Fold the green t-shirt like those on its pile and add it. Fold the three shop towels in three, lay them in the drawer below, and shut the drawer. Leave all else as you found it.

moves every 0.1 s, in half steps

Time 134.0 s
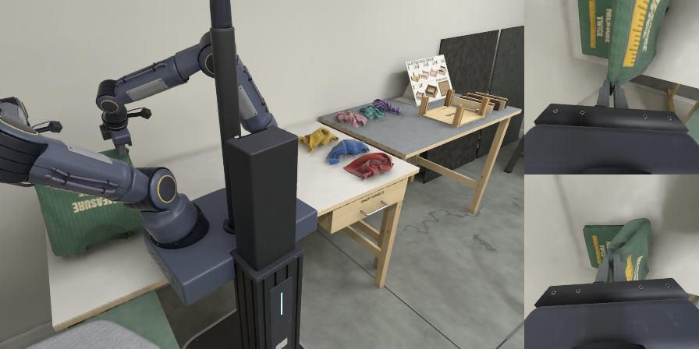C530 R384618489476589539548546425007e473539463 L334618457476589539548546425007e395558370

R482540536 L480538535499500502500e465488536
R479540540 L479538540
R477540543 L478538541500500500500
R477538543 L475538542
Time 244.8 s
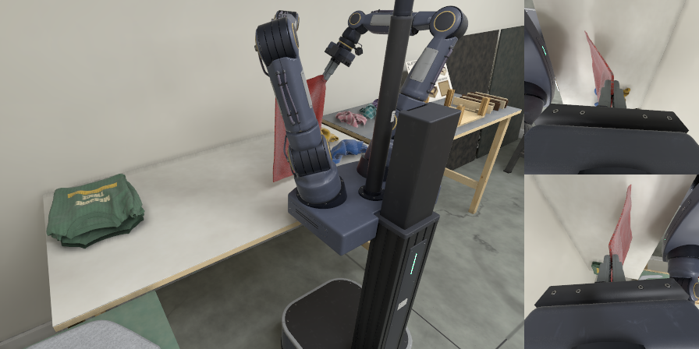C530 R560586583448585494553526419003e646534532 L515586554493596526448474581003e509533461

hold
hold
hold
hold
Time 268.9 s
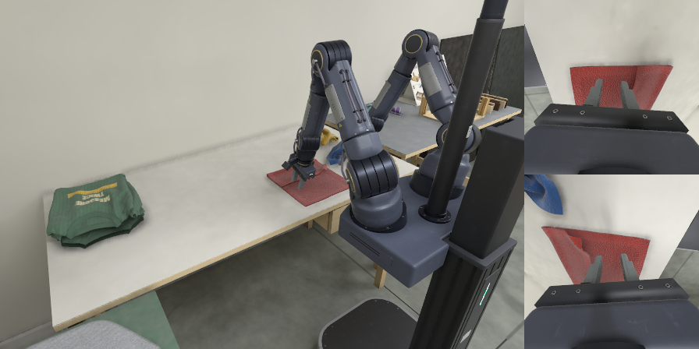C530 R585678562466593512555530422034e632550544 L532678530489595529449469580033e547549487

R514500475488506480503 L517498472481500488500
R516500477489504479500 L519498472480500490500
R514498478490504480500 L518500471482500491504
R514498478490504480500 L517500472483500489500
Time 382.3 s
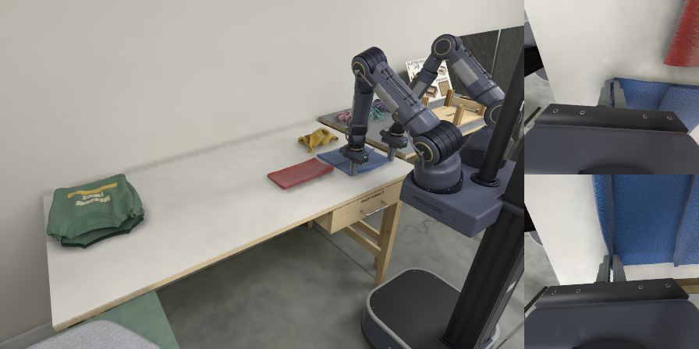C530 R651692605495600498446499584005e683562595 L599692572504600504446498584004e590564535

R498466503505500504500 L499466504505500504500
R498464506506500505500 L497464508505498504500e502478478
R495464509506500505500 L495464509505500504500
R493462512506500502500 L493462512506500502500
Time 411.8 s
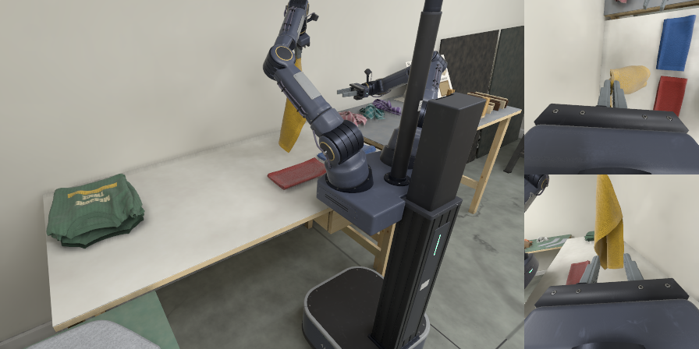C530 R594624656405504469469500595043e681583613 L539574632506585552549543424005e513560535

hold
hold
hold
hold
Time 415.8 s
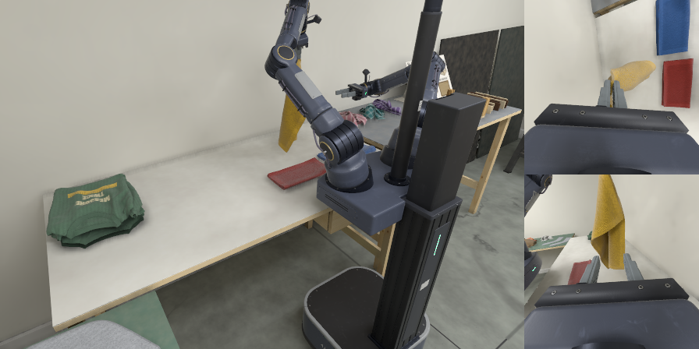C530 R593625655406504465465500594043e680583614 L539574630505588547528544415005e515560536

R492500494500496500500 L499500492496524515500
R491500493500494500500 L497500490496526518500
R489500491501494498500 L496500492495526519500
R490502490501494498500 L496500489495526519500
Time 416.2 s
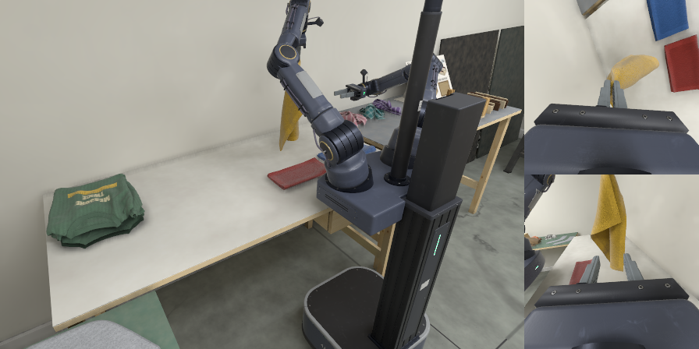C530 R591625654408505461461500592043e678584615 L538575629502590543505543410005e517560537

R490502490501494498500 L499502489495528519500
R489500491 L496500489494528521500
R489500491501496498500 L496500489494528521500e509504512
R490500490501494498500 L497500490497528520500e505506509
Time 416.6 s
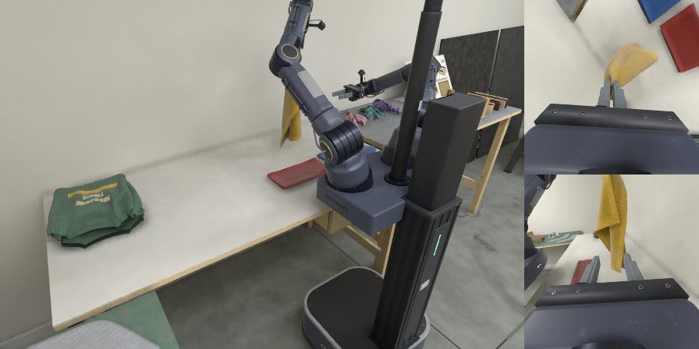C530 R589626652409506458458500591043e676585616 L538575628497592539480538410005e519560539

R490500490500492500500 L496502489496530522500
R490502490500494500500 L496500489494530521500
R489502491501494498500 L497500490494528521500
R489500491501494498500 L496500489495528519500
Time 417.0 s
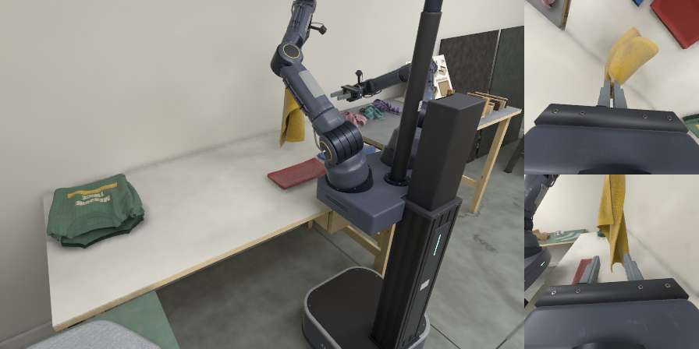C530 R586626651412507453453500588043e674586618 L537576626490593537455529415005e520559539

R491500493501494498500 L496500489495528519500
R492500491 L495500491495528519500
R490500490500496500500 L496500492495526519500
R490500490500494500500 L497498490496524518500
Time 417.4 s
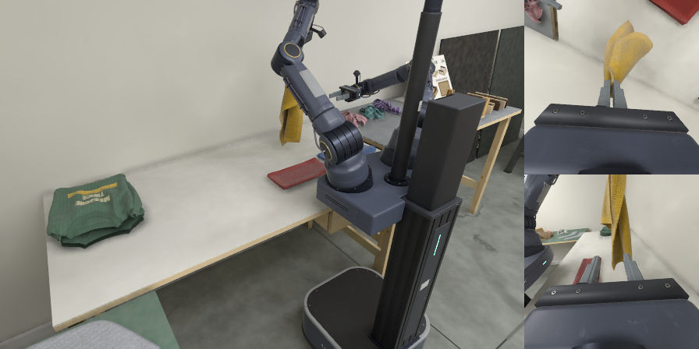C530 R585627650414507450450500587043e672586619 L536576625485592535436518425005e521559539

R491500493501494498500 L497498490495524516500
R492500494501496498500 L496500492495524516500
R493500492501496498500 L498500493496520515500
R493500492 L498500493497518513500
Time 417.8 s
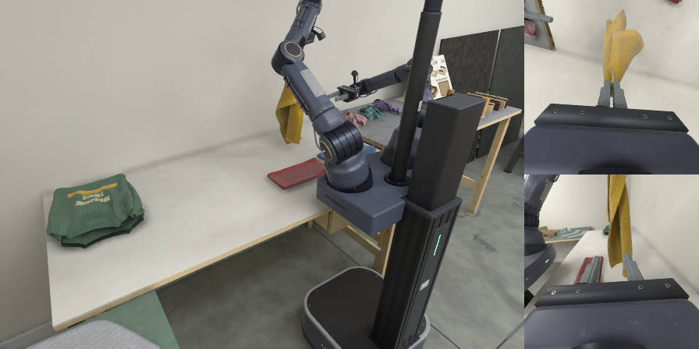C530 R583627649415508447447500585043e670587619 L536576624480592535423507436005e521558538

R493500492500496500500 L498498493499518512500
R493500492 L497498495497516510500e496506505
R495500494500498500500 L497498495497514510500
hold
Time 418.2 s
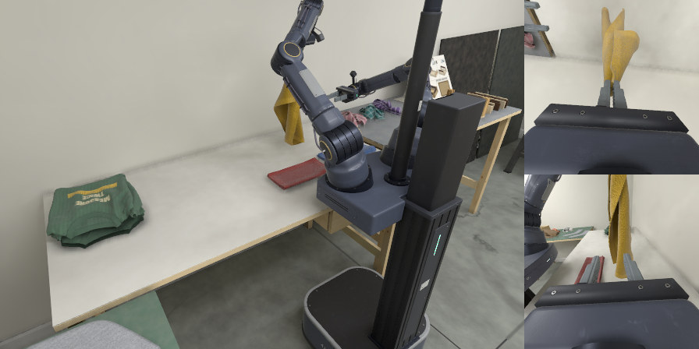C530 R582628648416508446446500584043e669588620 L535576624477591535416500445004e520558538

hold
hold
hold
hold
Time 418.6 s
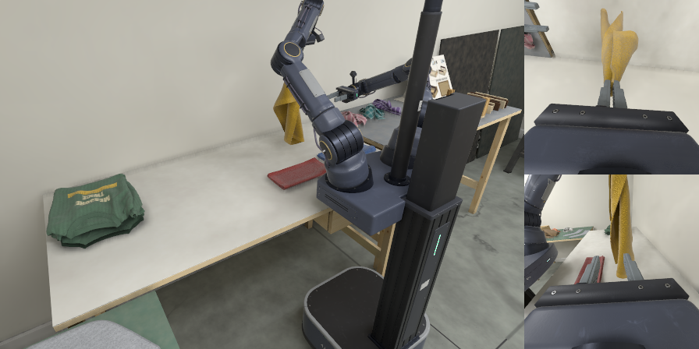C530 R582628648416508446446500584043e669588620 L535576624477591535416500445004e520558538

L499500494
hold
hold
hold
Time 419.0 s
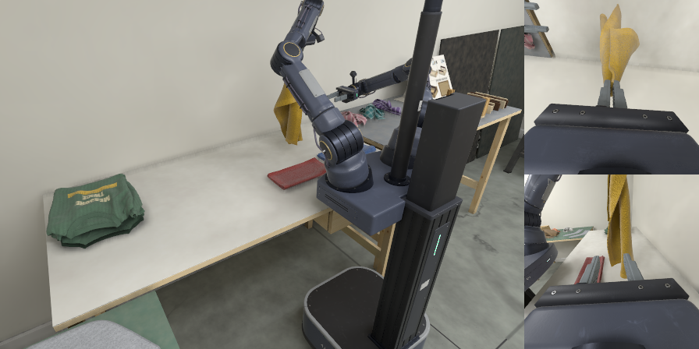C530 R582628648416508446446500584043e669588620 L535576623477591535416500445004e520558538

hold
hold
L498498496
hold
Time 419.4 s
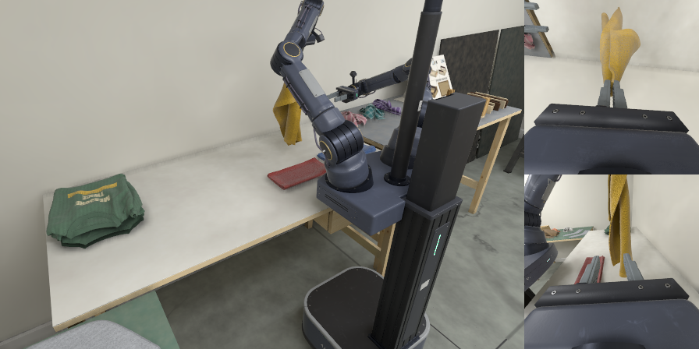C530 R582628648416508446446500584043e669588620 L535576623477591535416500445004e520558538

hold
hold
hold
hold
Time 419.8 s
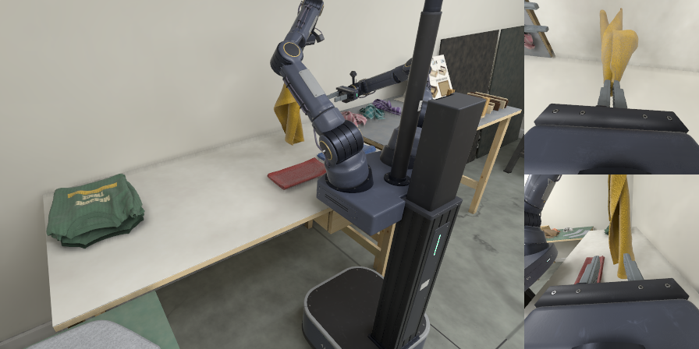C530 R582628648416508446446500584043e669588620 L535576623477591535416500445004e520558538

hold
hold
hold
hold
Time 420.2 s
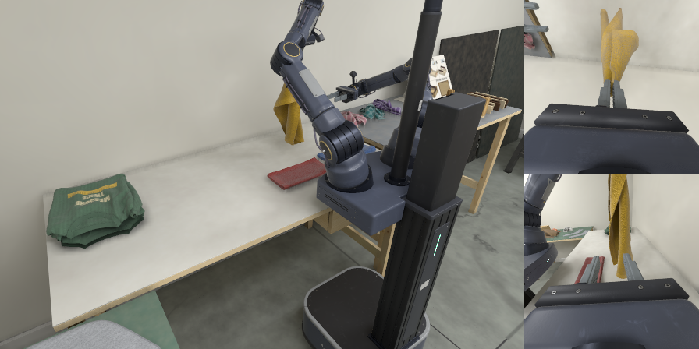C530 R582628648416508446446500584043e669588620 L535576623477591535416500445004e520558538

hold
hold
hold
hold
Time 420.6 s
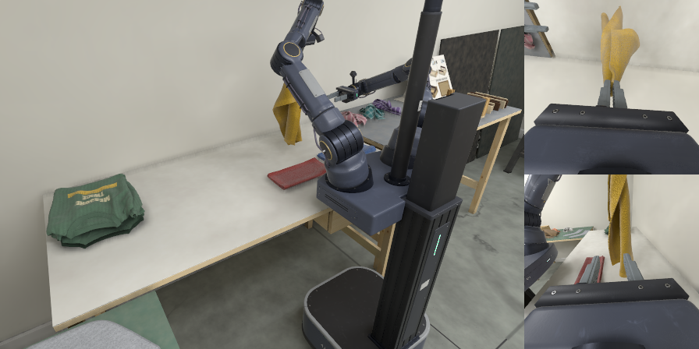C530 R582628648416508446446500584043e669588620 L535576623477591535416500445004e520558538

hold
hold
hold
hold
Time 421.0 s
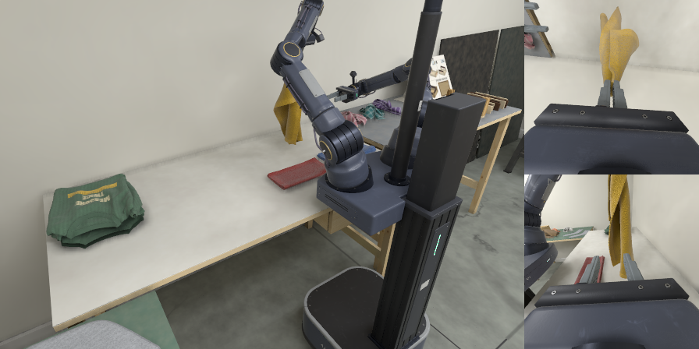C530 R582628648416508446446500584043e669588620 L535576623477591535416500445004e520558538

hold
hold
hold
hold
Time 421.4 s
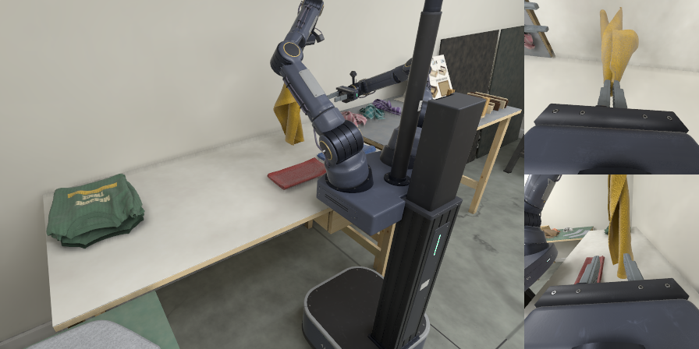C530 R582628648416508446446500584043e669588620 L535576623477591535416500445004e520558538

hold
hold
hold
hold
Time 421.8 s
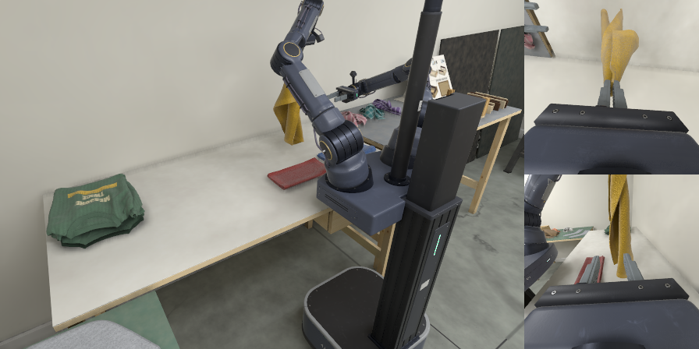C530 R582628648416508446446500584043e669588620 L535576623477591535416500445004e520558538

hold
hold
hold
hold
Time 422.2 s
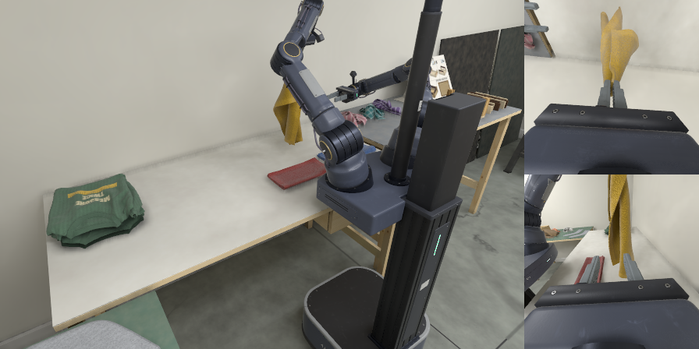C530 R582628648416508446446500584043e669588620 L535576623477591535416500445004e520558538

hold
hold
hold
hold
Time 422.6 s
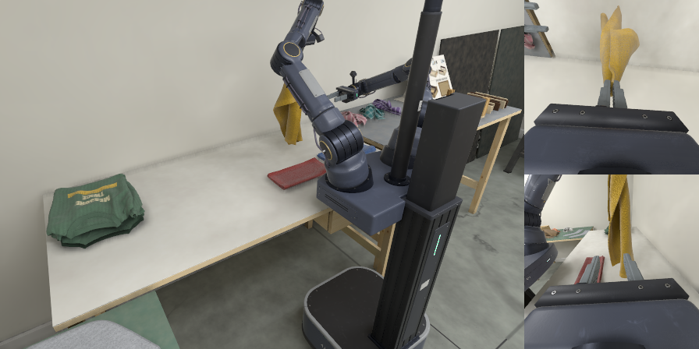C530 R582628648416508446446500584043e669588620 L535576623477591535416500445004e520558538

hold
hold
hold
hold
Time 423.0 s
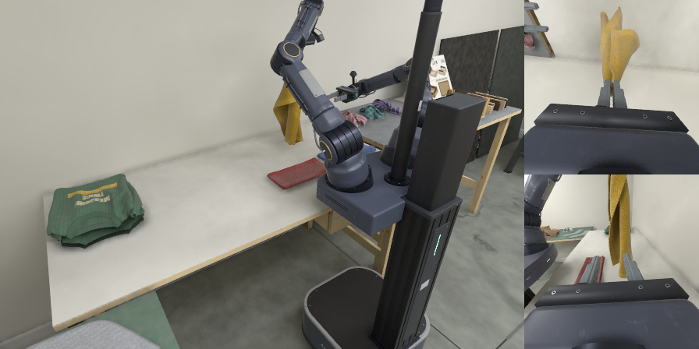C530 R582628648416508446446500584043e669588620 L535576623477591535416500445004e520558538

hold
hold
hold
hold
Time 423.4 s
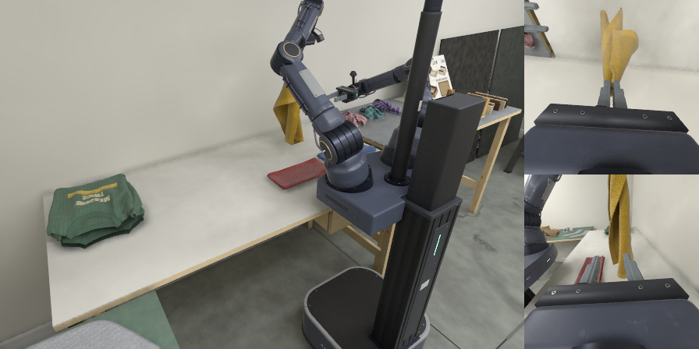C530 R582628648416508446446500584043e669588620 L535576623477591535416500445004e520558538

hold
hold
hold
hold
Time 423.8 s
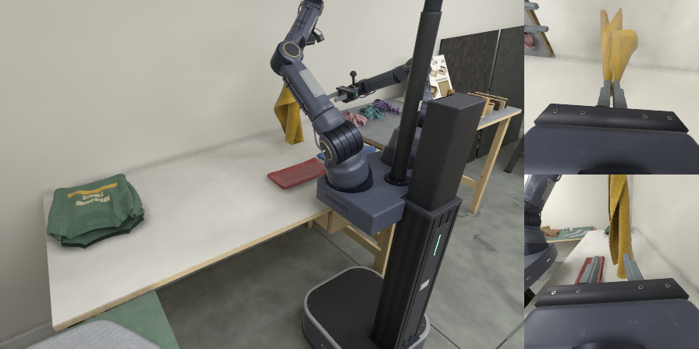C530 R582628648416508446446500584043e669588620 L535576623477591535416500445004e520558538

hold
hold
hold
hold
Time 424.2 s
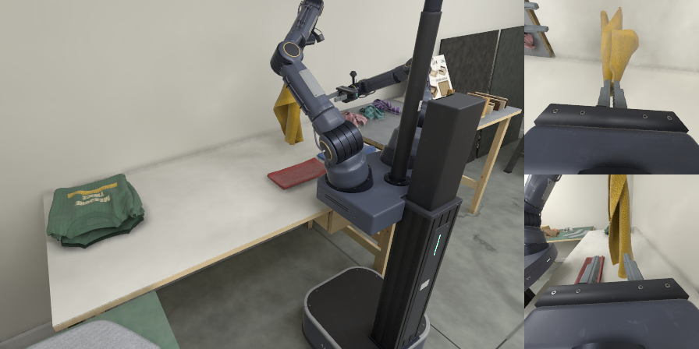C530 R582628648416508446446500584043e669588620 L535576623477591535416500445004e520558538

hold
hold
hold
hold
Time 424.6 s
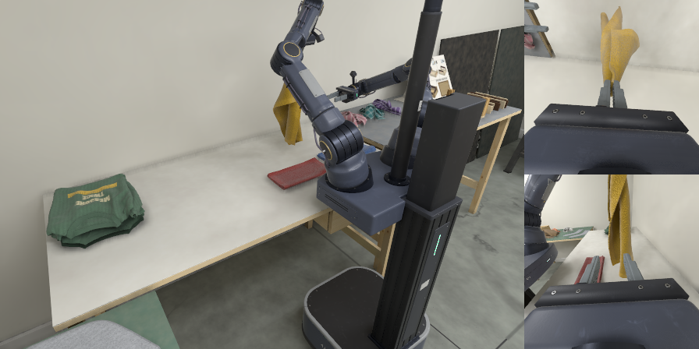C530 R582628648416508446446500584043e669588620 L535576623477591535416500445004e520558538

hold
hold
hold
R498502493 L501508496502502501500
R499506489501500498500 L502520494
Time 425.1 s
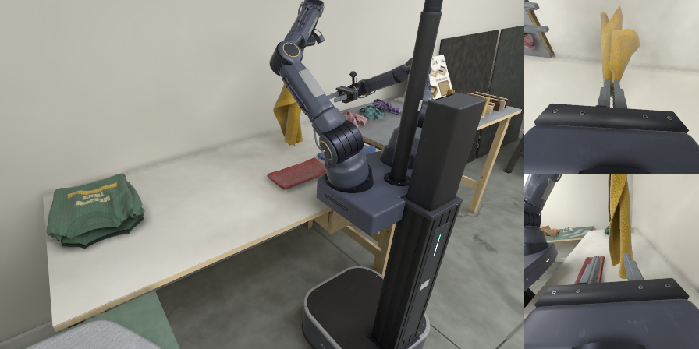C530 R582628647416508446446500584043e669588620 L536578623476590536416500446004e519558538

R499508484 L502528491503500502500
R501510483 L503530490503500502500
R502512481501500498500 L503532487503502502500
R502514481 L505534487503502502500
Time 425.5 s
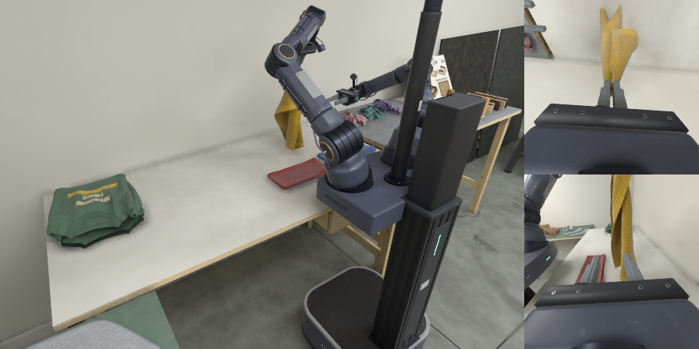C530 R582631644416510446446500584043e670587619 L536585622475589538416500446004e515559535

R500514477 L506536482505500504500
R501516476501500498500 L509536479506500502500e478508486
R501516476 L512534479506500502500e480508487
R501516476501500498497 L513532477505500504500e484504488
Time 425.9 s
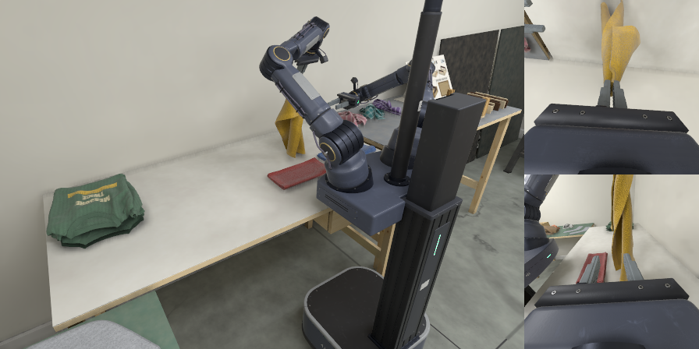C530 R583635640417510446446500584043e672587619 L539593618473587541416500445005e511560531

R500516477501500498497 L514528473
R501518476501498498497 L516528470503502502500
R501518476502500497500e498496499 L519526466505502504500
R501516476e498494499 L521524463505500504500
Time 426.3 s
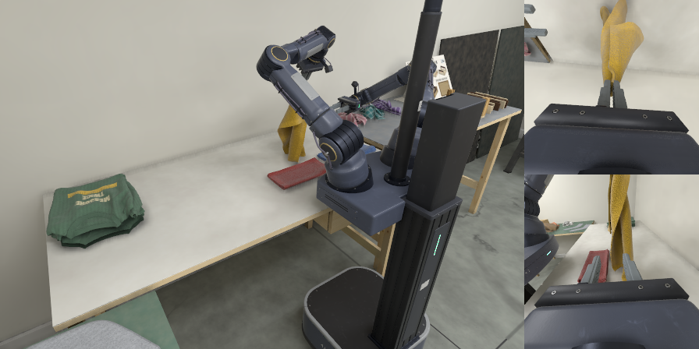C530 R583639635417512446446500584040e673586618 L543600612471585544416500446005e509559527

R500514477 L521522460505500504500
R500514480501500498500 L522518462506500502500
R502514481 L521514463
R501512483 L520512465502500501500
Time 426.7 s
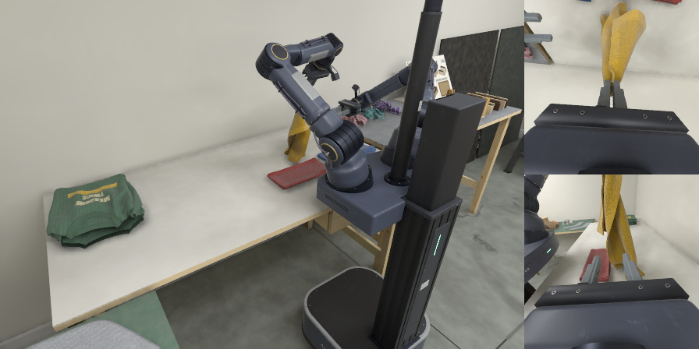C530 R583642631417513446446500584040e674586618 L547604604469583547416500445005e508557523

R501510486 L519510466503502502500e501496493
R500506487501500498500 L517506472
R500504490 L508502483
R501500496
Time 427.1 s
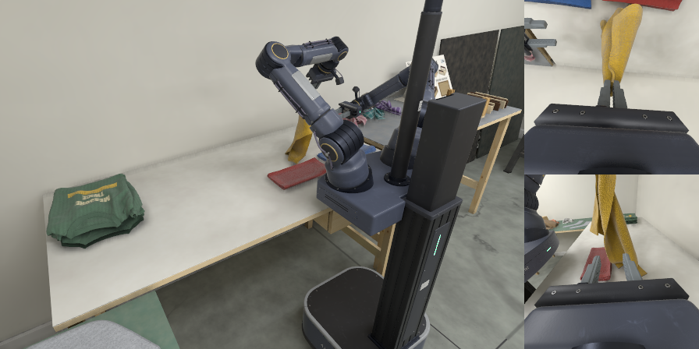C530 R583644629417514446446500584040e674586617 L550605600469582548416500446005e508556521

hold
hold
hold
hold
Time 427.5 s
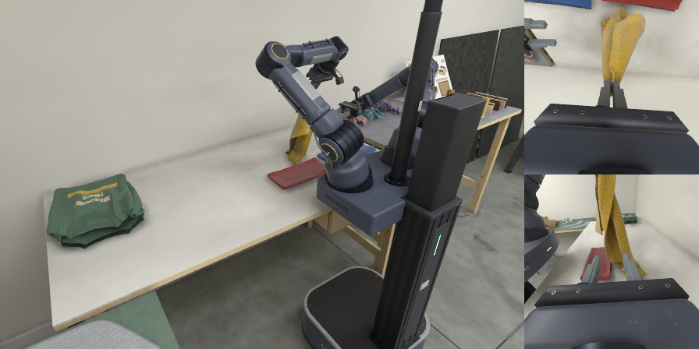C530 R584644630417514446446500584040e674586617 L550605600469582548416500446005e508556521

hold
hold
hold
hold
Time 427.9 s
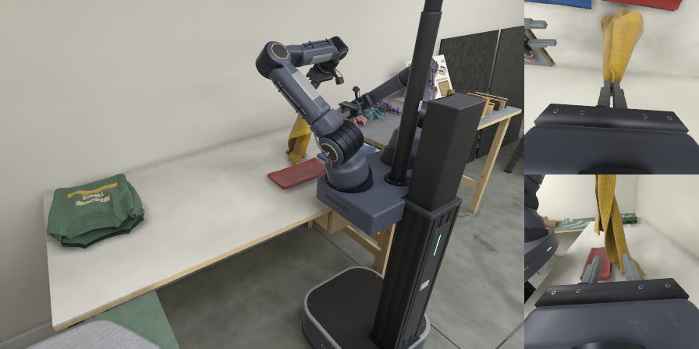C530 R584644630417514446446500584040e674586617 L550605600469582548416500446005e508556521

hold
hold
hold
hold
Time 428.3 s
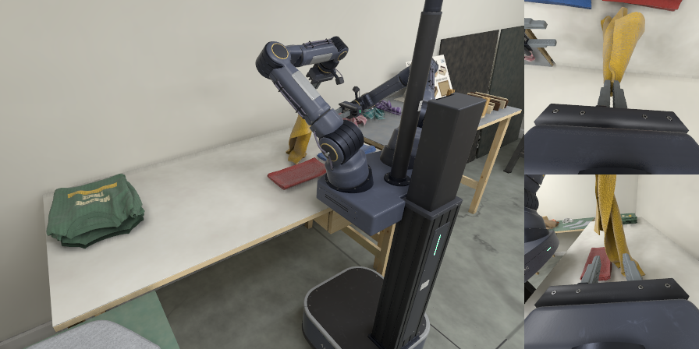C530 R584644630417514446446500584040e674586617 L550605600469582548416500446005e508556521

hold
hold
hold
hold
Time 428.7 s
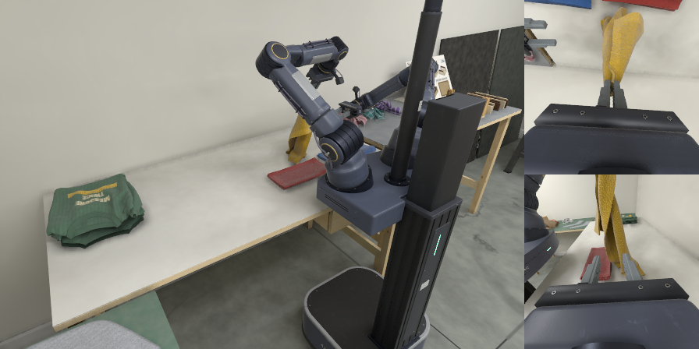C530 R584644630417514446446500584040e674586617 L550605600469582548416500446005e508556521

hold
hold
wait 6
R488500483496498505497
R475502470493496509494
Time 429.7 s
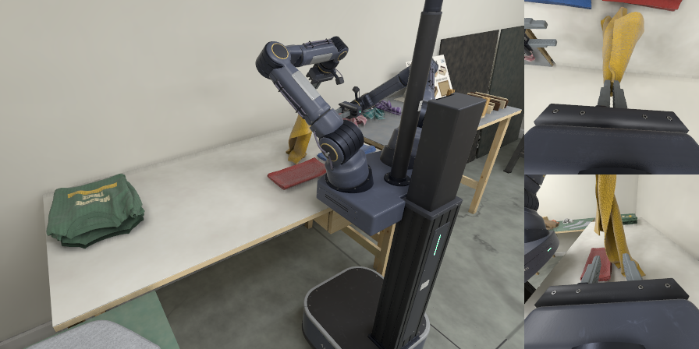C530 R583644628417512446445500584040e674587618 L550605600469582548416500446005e508556521

R468504460492496514500
R464504455491496515491
R459504448488496519500
R456504446487494520496
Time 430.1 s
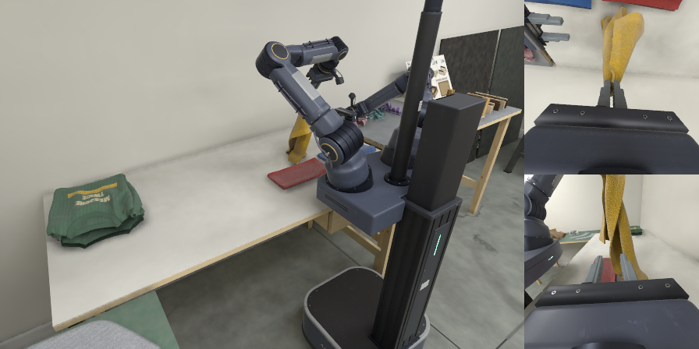C530 R575645619418498442442500582031e673595621 L550605600469582548416500446005e508556521

R455506444485494519500
R455506444486494517497
R459506448488496519500
R463504453489496517500
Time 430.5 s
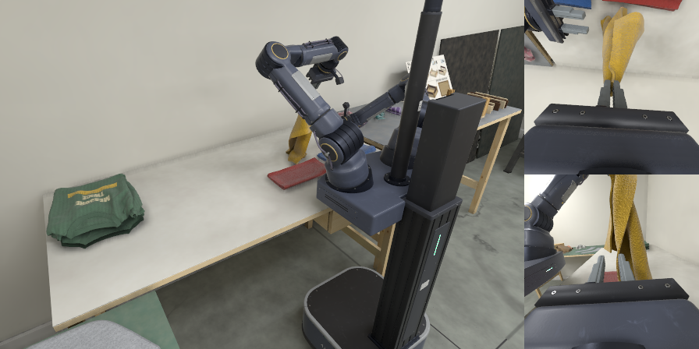C530 R566647608422480440439500579024e668608624 L550605600469582548416500446005e508556521

R468504460490496513500
R475504468491496511500
R486502479
R496498492500500503497
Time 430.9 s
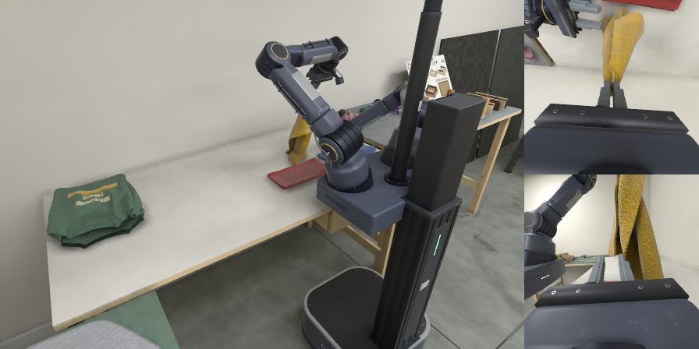C530 R560648601426471440437500577024e664616625 L550605600469582548416500446005e508556521

hold
hold
hold
hold
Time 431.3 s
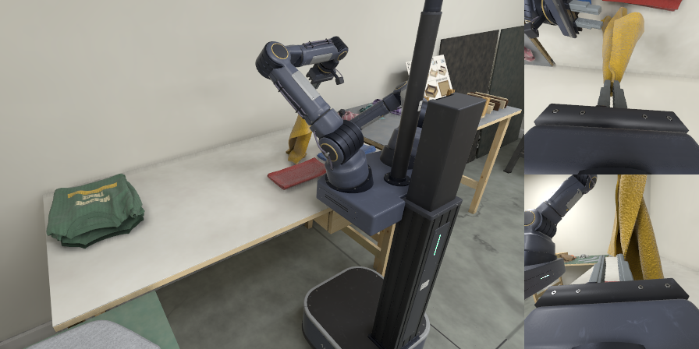C530 R560648601426471440437500578021e664616625 L550605600469582548416500446005e508556521

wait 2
R498498493
R493496489
R490494487
R490494487
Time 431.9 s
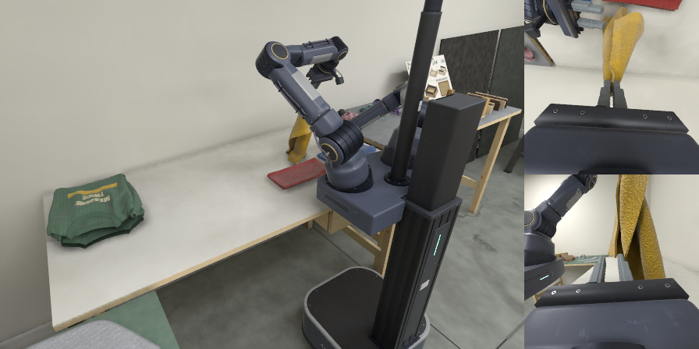C530 R559647599426471440437499578021e664616625 L550605600469582548416500446005e508556521

R487492485e488496503
R485492483e488494503
R482492484
R482490484
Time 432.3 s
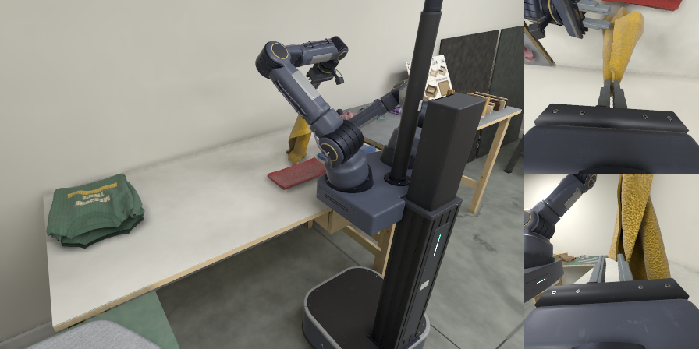C530 R556646596426471440437500578021e661615626 L550605600469582548416500446005e508555522

R484490482 L500500497
R484490478
R486492479
R488494483500500500497
